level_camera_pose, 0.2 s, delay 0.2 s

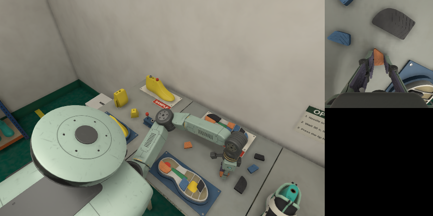R 273 891 470, 0 100 0, -27 0 -96, 25. Base. Camera 916, -2 69 73, 100 3 0
R568723368500600500473500404025 B500500500

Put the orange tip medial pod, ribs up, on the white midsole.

R568717367502600500475501403015
